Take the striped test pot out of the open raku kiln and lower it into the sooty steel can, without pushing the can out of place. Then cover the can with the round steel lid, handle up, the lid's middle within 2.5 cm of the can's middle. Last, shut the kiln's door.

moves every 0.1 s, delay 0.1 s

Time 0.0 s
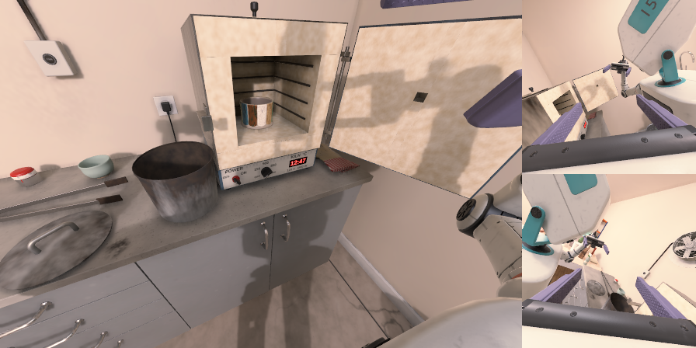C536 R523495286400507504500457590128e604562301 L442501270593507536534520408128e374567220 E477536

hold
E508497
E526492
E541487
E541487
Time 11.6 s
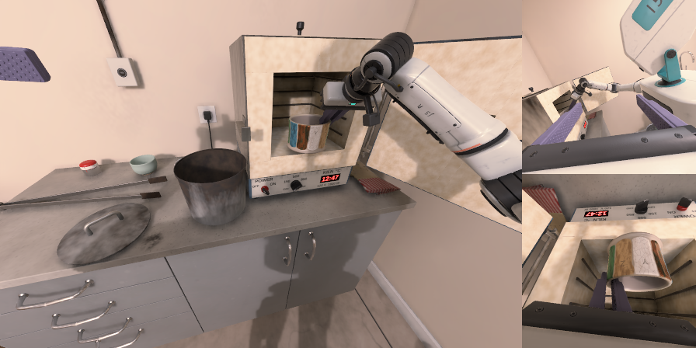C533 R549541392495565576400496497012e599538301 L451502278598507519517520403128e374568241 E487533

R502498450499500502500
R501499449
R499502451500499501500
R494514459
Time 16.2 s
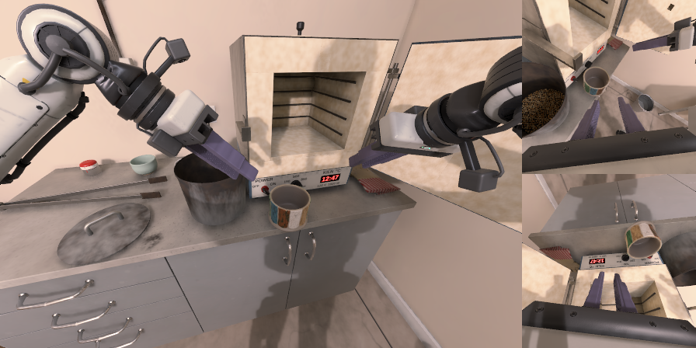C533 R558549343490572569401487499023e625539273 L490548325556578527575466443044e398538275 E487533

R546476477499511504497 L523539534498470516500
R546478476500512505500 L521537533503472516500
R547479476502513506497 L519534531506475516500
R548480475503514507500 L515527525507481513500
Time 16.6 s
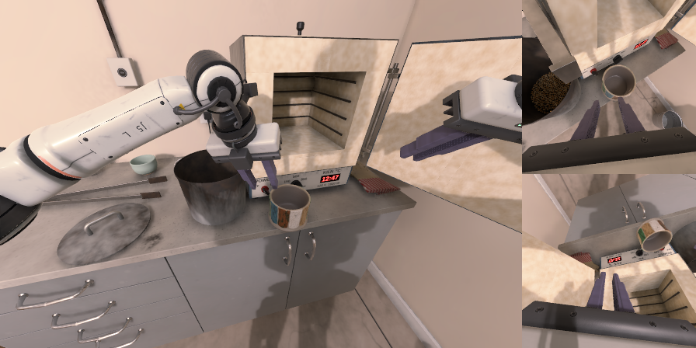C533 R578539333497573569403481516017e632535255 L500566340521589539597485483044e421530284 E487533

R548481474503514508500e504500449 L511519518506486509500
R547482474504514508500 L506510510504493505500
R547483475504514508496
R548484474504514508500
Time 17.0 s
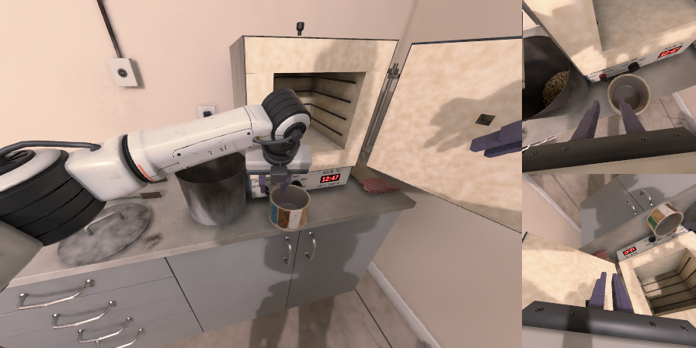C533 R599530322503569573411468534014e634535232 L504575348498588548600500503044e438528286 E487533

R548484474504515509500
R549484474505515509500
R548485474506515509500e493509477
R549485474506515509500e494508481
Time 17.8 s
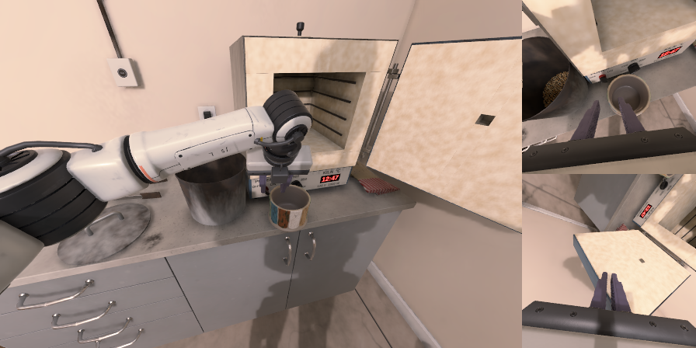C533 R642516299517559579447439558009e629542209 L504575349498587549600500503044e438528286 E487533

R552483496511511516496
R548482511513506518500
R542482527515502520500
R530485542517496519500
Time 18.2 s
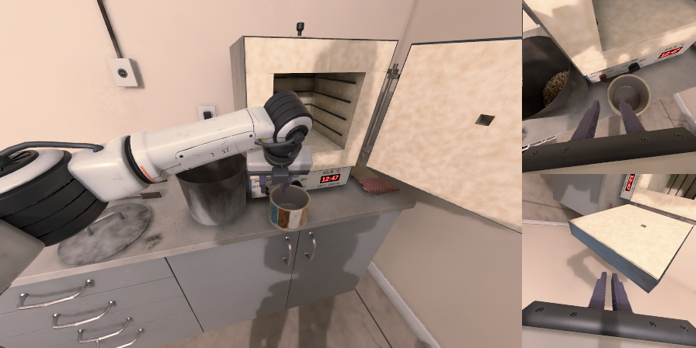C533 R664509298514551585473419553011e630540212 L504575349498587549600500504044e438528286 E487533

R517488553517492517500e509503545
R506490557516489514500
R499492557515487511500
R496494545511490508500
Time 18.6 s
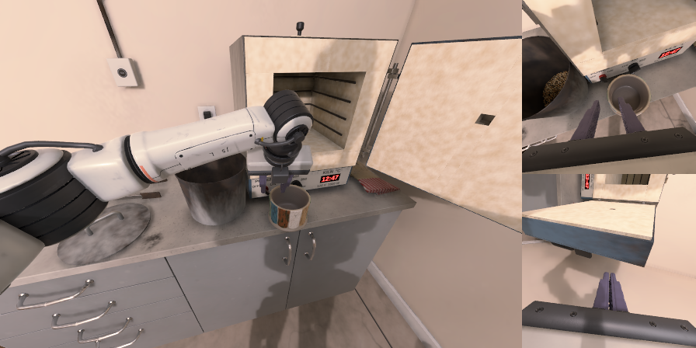C533 R673504318493530595493405530003e634539230 L504575348498587549600500504044e438528286 E487533

R496496530507493505500
R498497515504497502500
R499498505
hold
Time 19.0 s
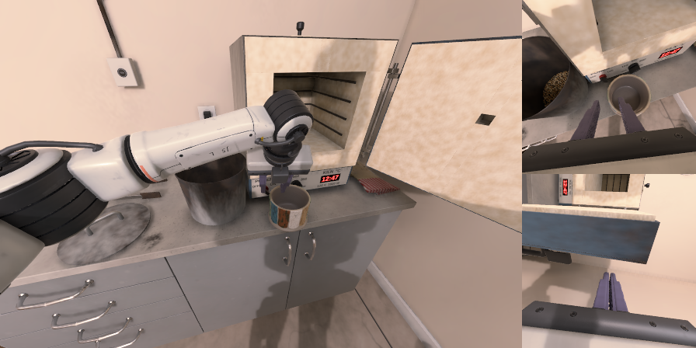C533 R672502332479517596498402517003e634538241 L504574348498587549600500504044e438528286 E487533

R500500499500500500500
hold
hold
L499510505497500500497
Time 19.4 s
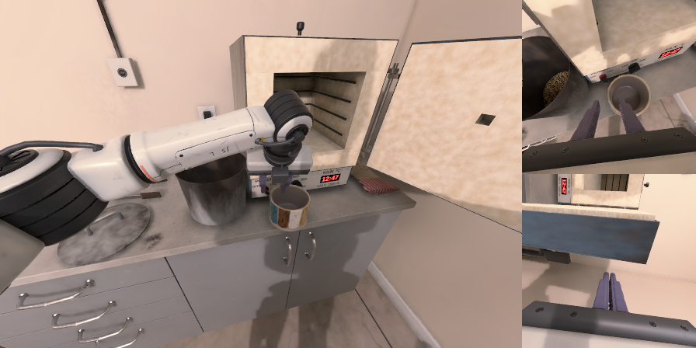C533 R672502332479517596498401517003e634538241 L504575348498587549600500504044e438528286 E487533

L498521510494500500495
L498527513493500500500
L499526513494500499500
R500500500 L499523510496500499500
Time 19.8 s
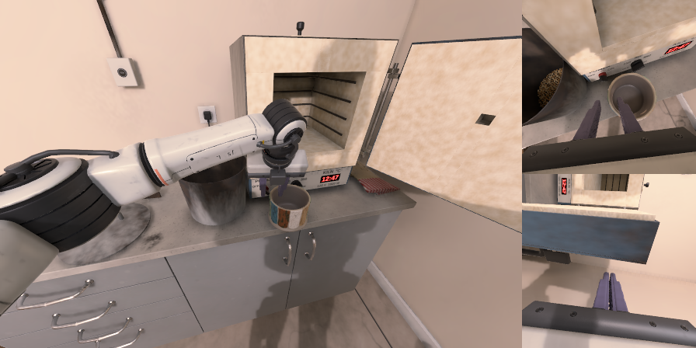C533 R672502332479517596498401517003e634538241 L504582352498591542600501504039e441532286 E487533

L499519509497500500500
L500517508498500500500
L500515506498500500500
L500509503
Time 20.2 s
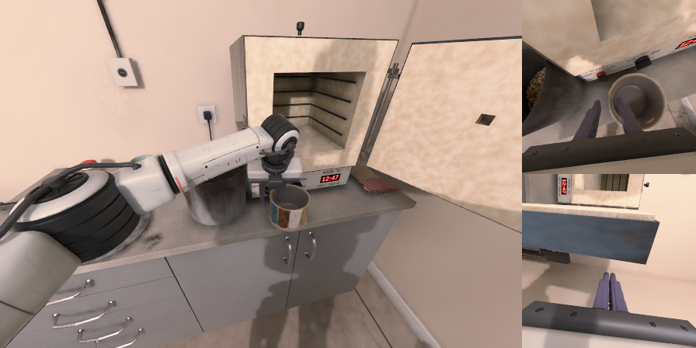C533 R672502332479517596498402517003e634538241 L503591356498593537600500504039e445536286 E487533

hold
hold
L500499500501500500461
hold
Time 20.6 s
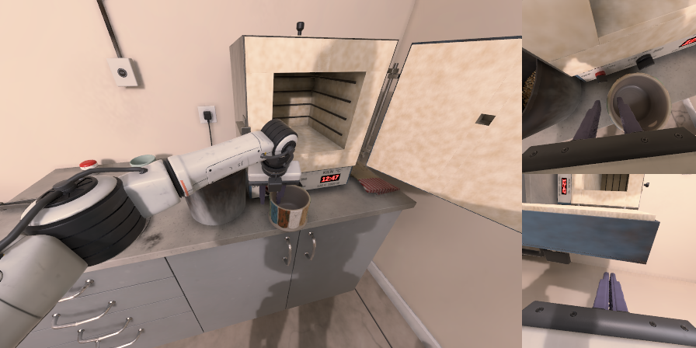C533 R672502332479517596498401517003e634538241 L504593357498593535600500504039e446537286 E487533

L499500501500500500500
hold
hold
hold
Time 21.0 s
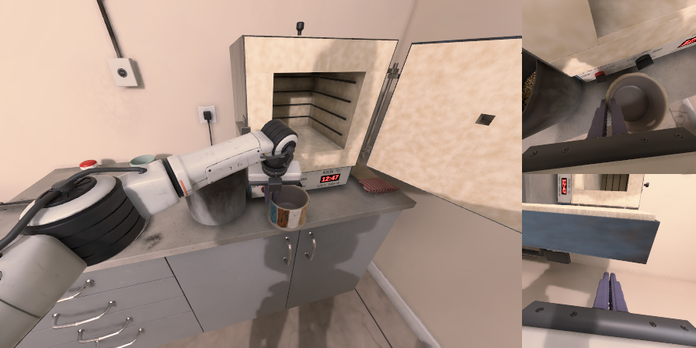C533 R672502332479517596498401517003e634538241 L504593357499593536600500504009e446537286 E487533

L499499500
L499490496
L499477491500500502500
L498466485501503500500
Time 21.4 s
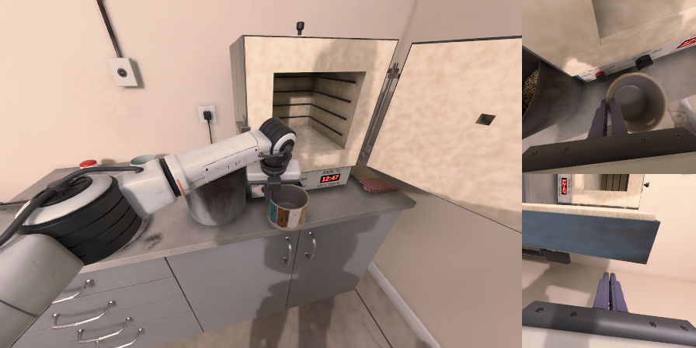C533 R672502332479517596498402517003e634538241 L503592356499593536600500504008e445536286 E487533

L496461479501506498500
L490459473501509499500
L487459468501512499500
L482460468501513499500
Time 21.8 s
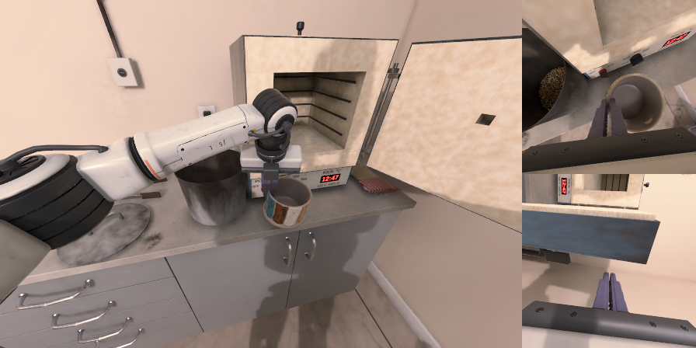C533 R672502332479517596498401517003e634538241 L501577348501593537600501495008e437529286 E487533

L477461470501512499500e462492493
L470463476501509498500e462492491
L463467481501507498500
L457469487502504499500
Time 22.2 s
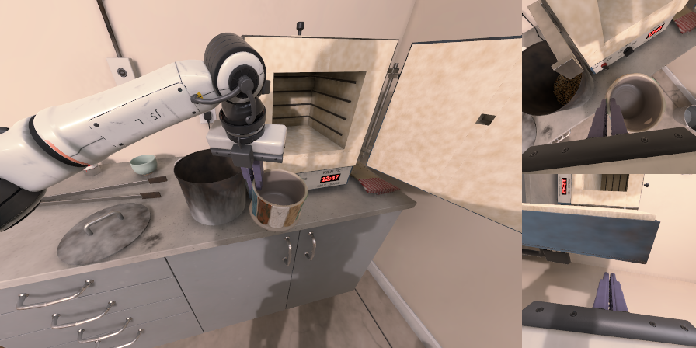C533 R672502332479517596498401517003e634538241 L491561335508592538598501478008e420524283 E487533

L455471491502503499500
L453474496
L452477501501500499500e465489478
L453479508502497499500e471487479
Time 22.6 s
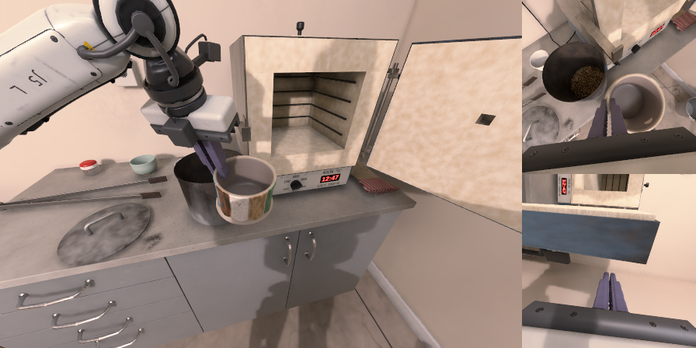C533 R672502332479517596498401517003e634538241 L472549331510592539596501473008e404521276 E487533

L457480516502495498500e480493485
L464485527502493498500
L471489536502490499500
L480493541502489500500
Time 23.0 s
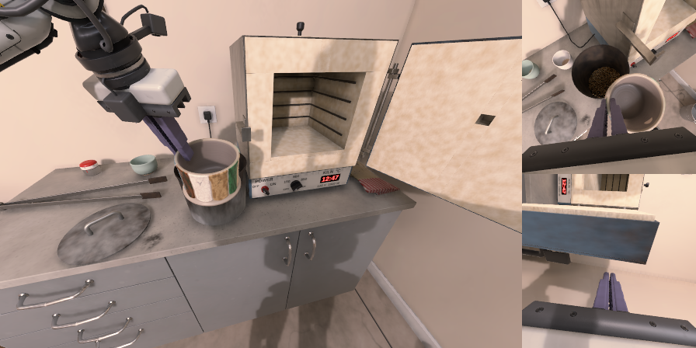C533 R672502332479517596498401517003e634538241 L453541338508591541598500479008e396518270 E487533

L488495543502489499500
L493498544502489499500
L497500543503489499500
L500501536503491499500
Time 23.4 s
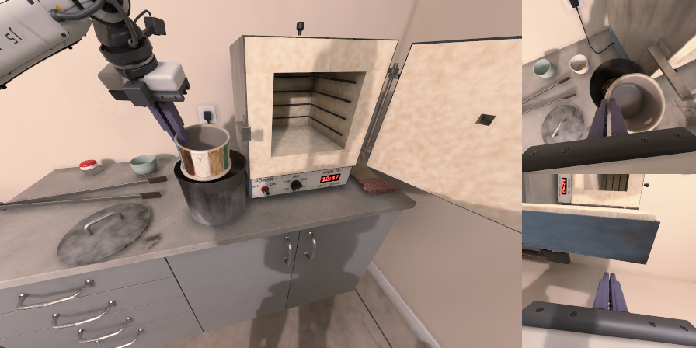C533 R672502332479517596498402517003e634538241 L446540356501590543600501496008e405515274 E487533

L501500526502494499500
L502499514
L502498504501499499500
hold
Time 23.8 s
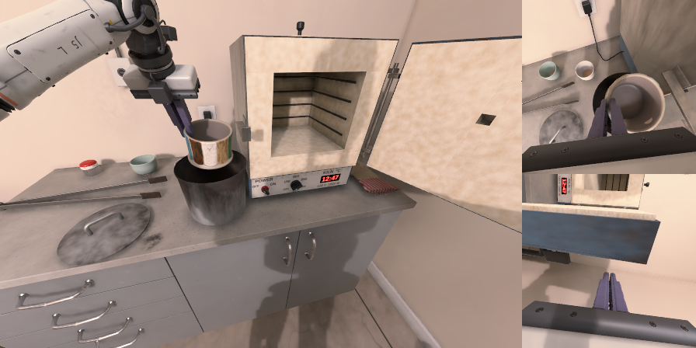C533 R672502332480517596498402517003e634538241 L445541368497589545600501505008e415514278 E487533

hold
L501498499501500499500
L501500500
L500511501499499497500
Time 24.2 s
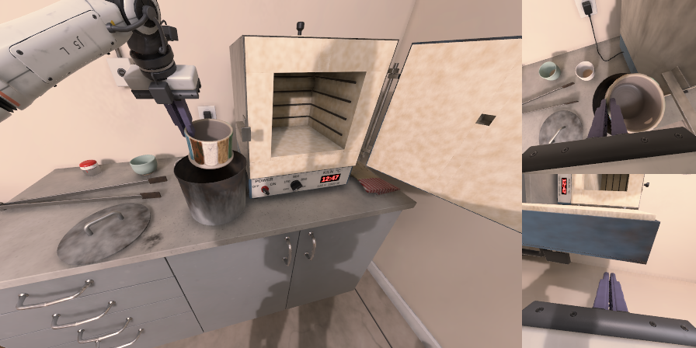C533 R672502332479517596498402517003e634538241 L446541368497589545600501506008e415514278 E487533

L500522502496498496500
L499530503495497495500
L500534503494496494500
L499535503495496494500
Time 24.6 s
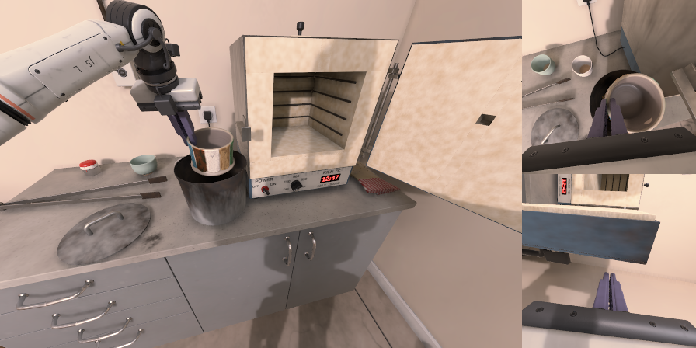C533 R672502332479517596498402517003e634538241 L445550369499591541600497509008e415518279 E487533

L499535503495497495500
L499536502497498497500
L500535501498499498500
L500535500
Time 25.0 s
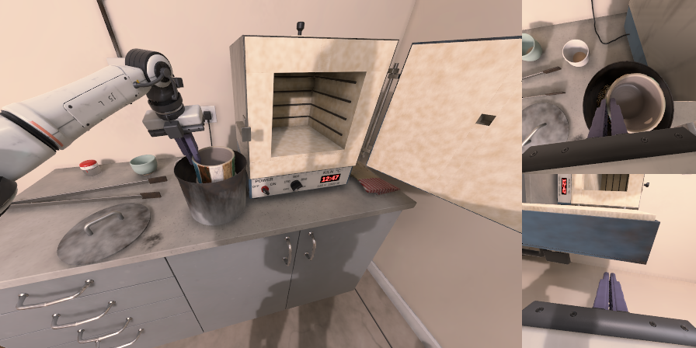C533 R672502332479517596498402517003e634538241 L445567371503594534599492514008e415526281 E487533

L500534499500500498500
L501530499
L501523499
L501516499
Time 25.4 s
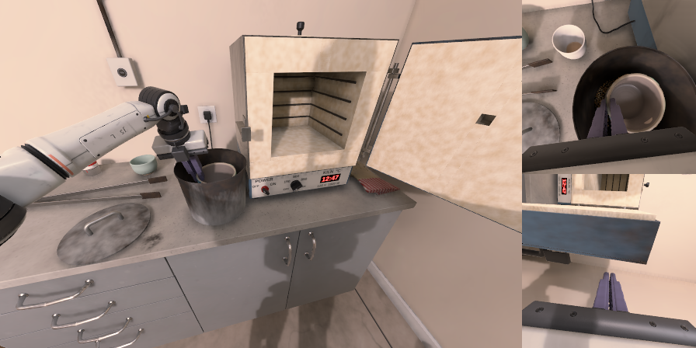C533 R672502332479517596498402517003e634538241 L445582371504594533599491515008e412534281 E487533

L500512500
L500509500
L501509499500500500520
L501505499
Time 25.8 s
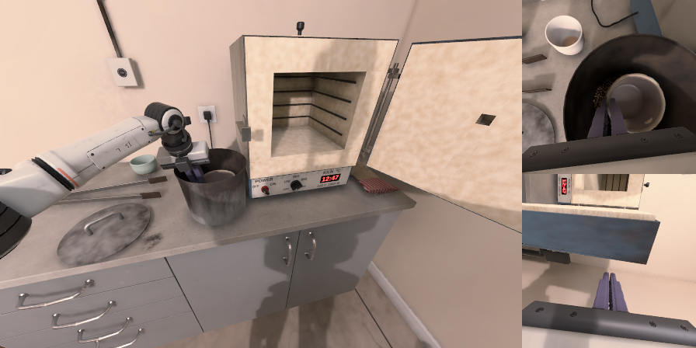C533 R672502332479517596498402517003e634538241 L445589371504594533599491515008e411538281 E487533

hold
L500500500
hold
hold
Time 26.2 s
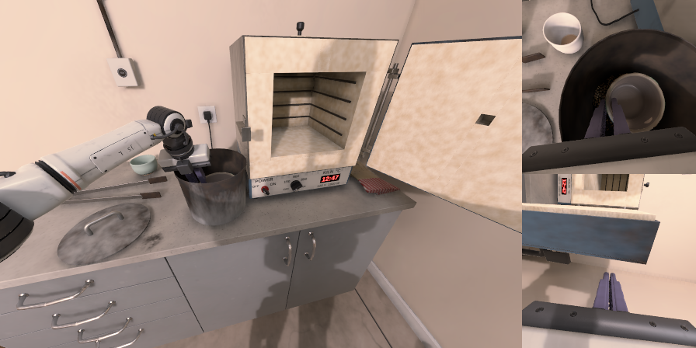C533 R672502332479517596498402517003e634538241 L445590371503594533599491515025e411538281 E487533

hold
hold
hold
hold
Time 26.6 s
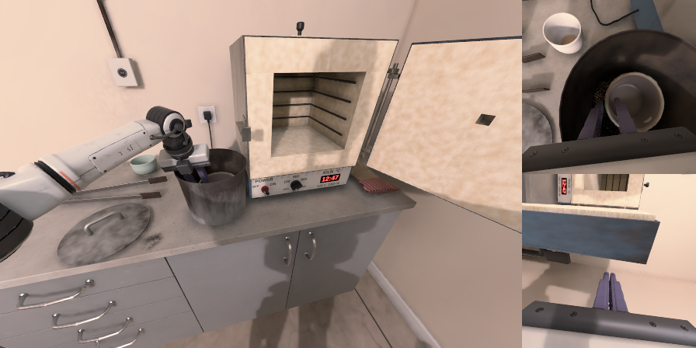C533 R672502332479517596498401517003e634538241 L445590371504594533599491515028e411538281 E487533

hold
hold
L500489500
L500477500
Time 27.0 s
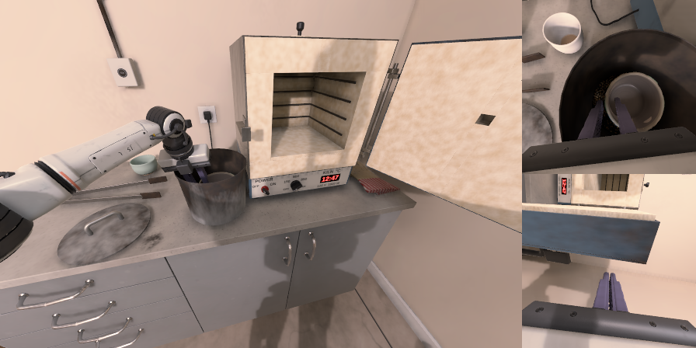C533 R672502332479517596498401517003e634538241 L445591371504594533599491515028e411538281 E487533

L501468499501500501500
L502464497503500502500
L505456494508500504500
L506450491511499506507
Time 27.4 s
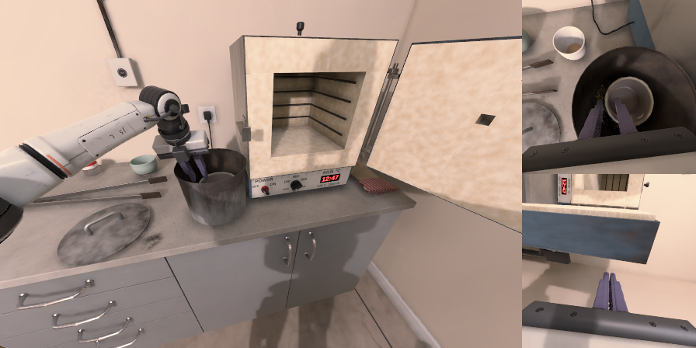C533 R672502332479517596498402517003e634538241 L445578370503594535599492514028e411532281 E487533

L503448489512498507500
L495452487512496507540
L477468482510490505536
L459485478507485503540
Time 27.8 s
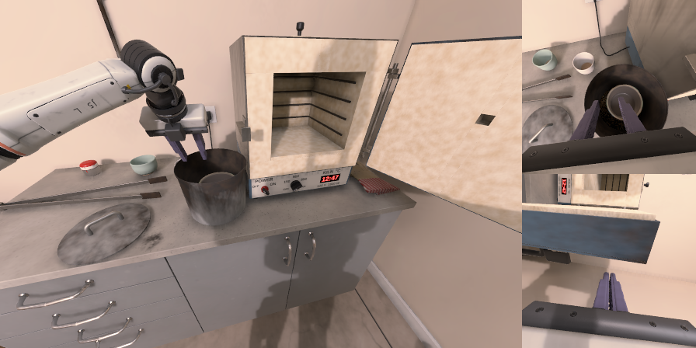C533 R672502332479517596499401517003e634538241 L446556366492585552599499517056e405523277 E487533

L450499477505483502529
L449508477504483502523
L451516478503484502500
L454522478503485502508
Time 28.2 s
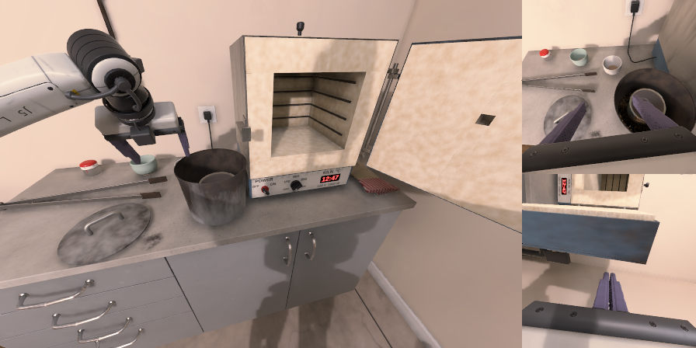C533 R672502332479517596498401517003e634538241 L426553356476579556592500540115e391523268 E487533

L456526478503485502500
L457528478502486502503
L459529479502487503500
L461530480503487503500
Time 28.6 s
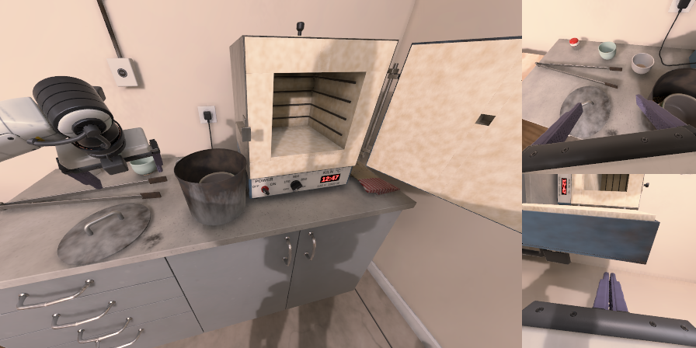C533 R672502332479517596498401517003e634538241 L407564346461576553581500559126e380529259 E487533

L462532480503487502500
L464531481502488502500
L472525484501490502500
L481517489501493502500
